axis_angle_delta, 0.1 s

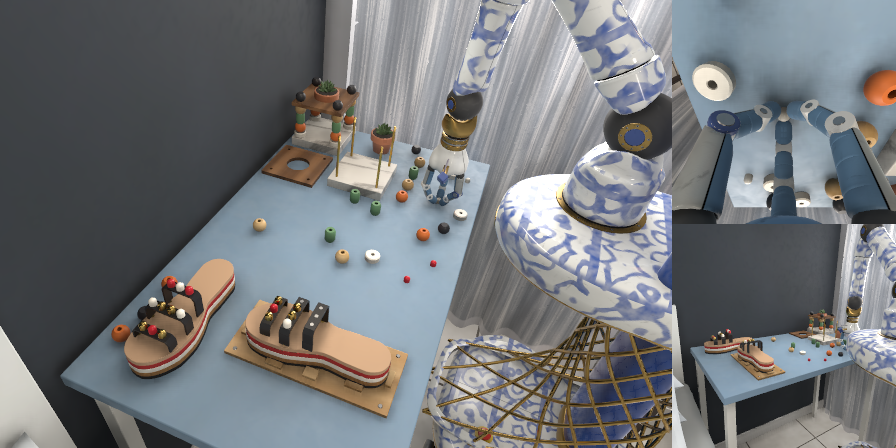R 368 -91 795, 1 0 -100, 91 -42 1, 10, tips 0 -12 147, 11 6 147, -12 7 147. Base. Camera 228 874 1490, 29 -70 -65, -90 -43 6

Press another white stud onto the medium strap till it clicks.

position: 0.0 0.0 -0.4; gripper: 0.0; thumb: 0.0 0.3 -0.2; index: -0.5 -0.3 -0.3; middle: 0.5 -0.3 -0.3
base: 0.0 0.0 0.0
